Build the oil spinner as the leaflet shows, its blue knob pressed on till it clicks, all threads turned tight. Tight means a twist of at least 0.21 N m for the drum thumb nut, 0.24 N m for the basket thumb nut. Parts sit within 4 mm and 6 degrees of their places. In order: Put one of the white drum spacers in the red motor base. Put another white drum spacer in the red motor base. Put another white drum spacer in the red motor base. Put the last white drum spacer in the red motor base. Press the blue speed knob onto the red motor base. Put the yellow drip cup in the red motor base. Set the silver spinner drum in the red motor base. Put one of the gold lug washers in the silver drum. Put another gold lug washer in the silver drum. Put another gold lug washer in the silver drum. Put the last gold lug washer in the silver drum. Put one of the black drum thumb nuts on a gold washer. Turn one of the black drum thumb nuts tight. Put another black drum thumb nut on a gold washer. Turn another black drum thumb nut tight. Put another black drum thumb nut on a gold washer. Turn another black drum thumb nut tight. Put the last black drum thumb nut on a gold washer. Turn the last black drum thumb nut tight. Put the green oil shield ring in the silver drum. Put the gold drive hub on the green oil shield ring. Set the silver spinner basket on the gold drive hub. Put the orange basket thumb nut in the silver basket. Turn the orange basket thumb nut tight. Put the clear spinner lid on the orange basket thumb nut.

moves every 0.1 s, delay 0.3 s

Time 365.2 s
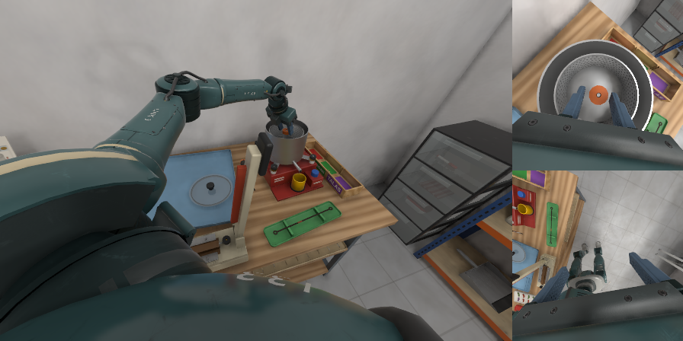C543 R589514266500600500577500436110e594481194 L532595414534588532569500428045e455537348 E539543

L483465493496498503500
L467466487493496506500
L454472482490494509500e474480494
L445479478487492511500
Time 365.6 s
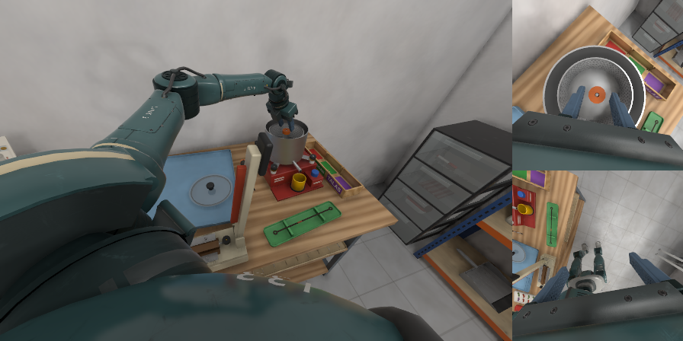C543 R589514266500600500577500436110e594481194 L531588414534589532569500427048e455535348 E539543

L441488476485492511500
L439497475484492512500
L440511475483491512500
L444524476482491511500
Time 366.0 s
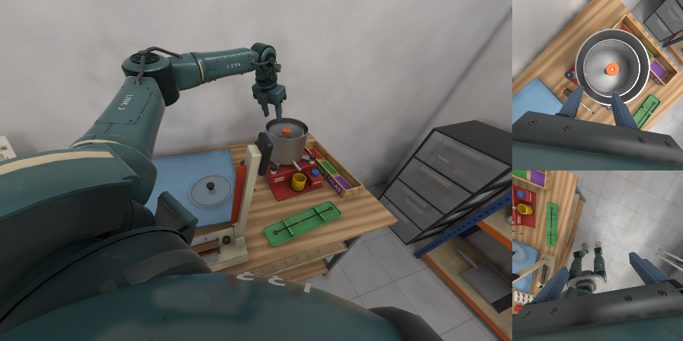C543 R589514266500600500577500436110e594481194 L509575405518596519576499435050e441526345 E539543

L450535478482491511500
L454542480483492510500
L459545482484493509500
L461547482485493508500e496512500
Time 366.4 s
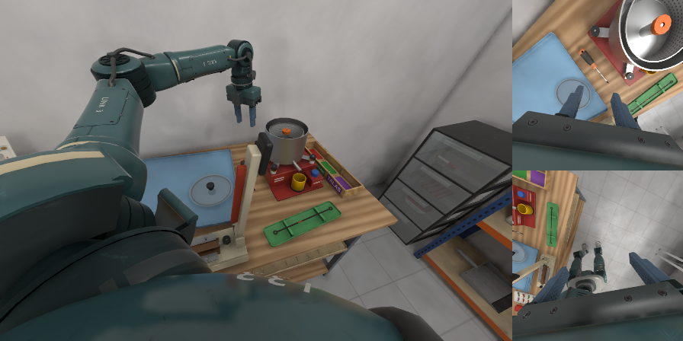C543 R589514266500600500577500436110e594481194 L487579396503600499583497445050e432528343 E539543

L462548483485492508500e499513500
L464546484486492508500
L469545485488494507500
L474543487490496505500
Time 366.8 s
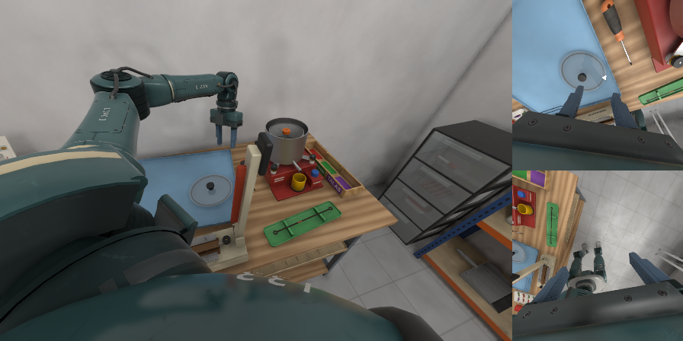C543 R589513266500600500577500436110e594481194 L466602387489595471590497457050e428536343 E539543

L485535492494498503500
L494526496498499501500
L499513498
L500504499
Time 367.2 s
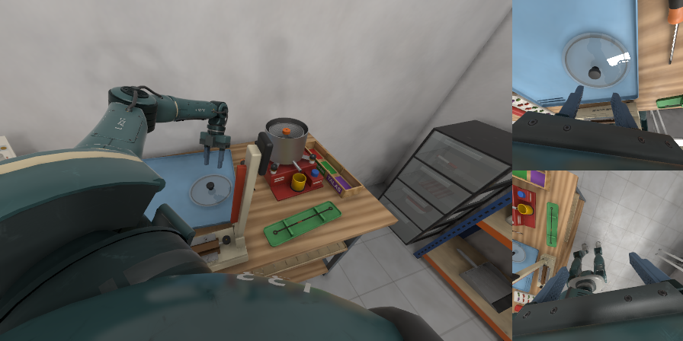C543 R589513266500600500577500436110e594481194 L453621381484587454594499465050e432545344 E539543

hold
hold
L498510497500500501500
L496520492
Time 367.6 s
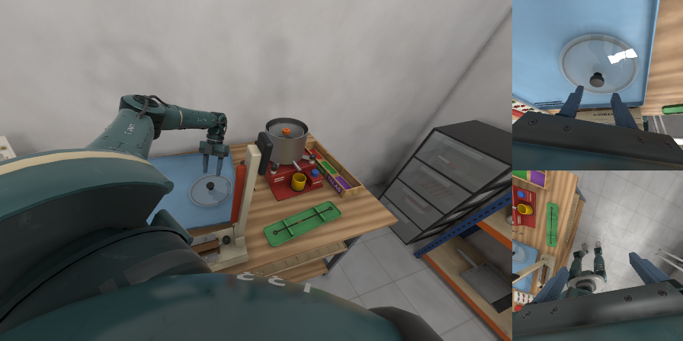C543 R589513266500600500577500436110e594481194 L452626380484587453594499466050e432546344 E539543

L495524490
L495521490500499500500
L497517491
L498512494
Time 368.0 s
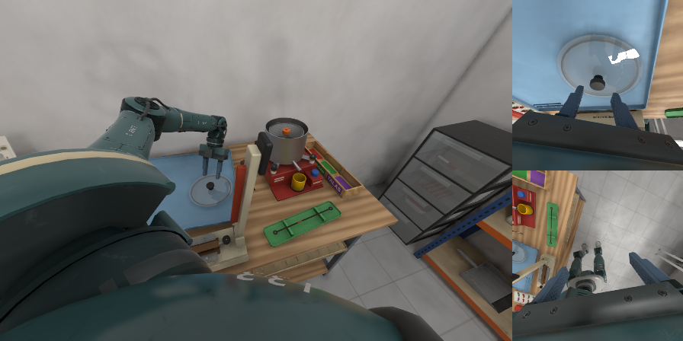C543 R589513266500600500577500436110e594481194 L451632378483586453594500466050e432549344 E539543

L499507496
L499504497500500500460
L499502499501500500460
L499501500501500500460
